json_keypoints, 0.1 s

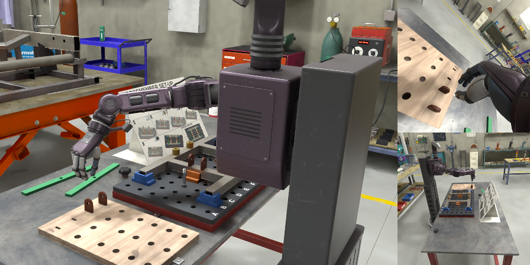R 542 28 108, 0 0 -100, 6 100 0, 16, tips 12 26 104, 20 54 105, 6 54 105, -9 34 56, -18 33 50. Base. Camera -290 788 588, 51 -81 -31, -84 -54 3
{"arm": {"points": [541.6, 27.8, 227.8, 541.0, 10.3, 107.7, 543.1, 45.8, 107.8], "thumb": [12.5, 25.5, 104.2], "index": [19.8, 53.6, 105.3], "middle": [5.7, 53.8, 105.1], "ring": [-8.7, 33.6, 55.8], "little": [-17.7, 33.1, 49.7]}, "base": [0.0, 0.0, 0.000]}

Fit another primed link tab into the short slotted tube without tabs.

{"arm": {"points": [535.8, 39.9, 197.2, 536.2, 22.3, 77.1, 535.8, 58.1, 77.2], "middle": [5.8, 53.9, 105.1], "ring": [-8.7, 33.5, 55.7], "little": [-17.4, 33.2, 49.9]}, "base": [-0.2, 0.0, 0.000]}
